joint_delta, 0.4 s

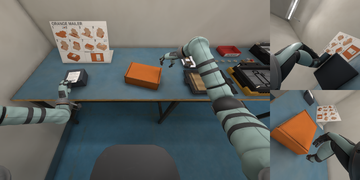R joints 55 35 -13 80 89 -93 -16, 639 -199 142, 22 -6 -97, 44 89 5, 39, tips 13 14 104, 17 65 105, 4 66 105. L joints 60 75 -108 101 86 112 -66, 530 411 93, 93 14 -34, -34 -6 -94, 0, tips 13 -34 104, 17 -43 105, 3 -44 105. Torso joints 204. Base. Head 0 46. Camera 163 1 553, 56 0 -83, 0 -100 0

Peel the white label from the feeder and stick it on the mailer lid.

R501500500500500499501501t500500500m500499499 L546608511633527455473501t500494498i500504499m500502499 B500500500
